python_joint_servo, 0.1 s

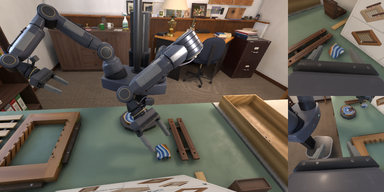R joints 60 36 35 87 8 86 53, 396 -318 919, -13 82 -55, 99 16 1, 72. L joints 2 61 30 90 75 -88 130, 597 196 861, 45 68 -58, 83 -55 0, 88. Torso joints 457. Base. Camera 930 161 1308, -81 -8 -59, -13 99 4
right.servo_j([1.044, 0.628, 0.610, 1.522, 0.141, 1.506, 0.933])
right.gripper.move(0.072)
left.servo_j([0.036, 1.058, 0.523, 1.564, 1.303, -1.536, 2.264])
left.gripper.move(0.088)
torso.move(0.457)
base.move(0.000, 0.000, 0.000)

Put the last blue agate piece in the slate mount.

left.servo_j([0.027, 1.086, 0.516, 1.504, 1.327, -1.560, 2.264])
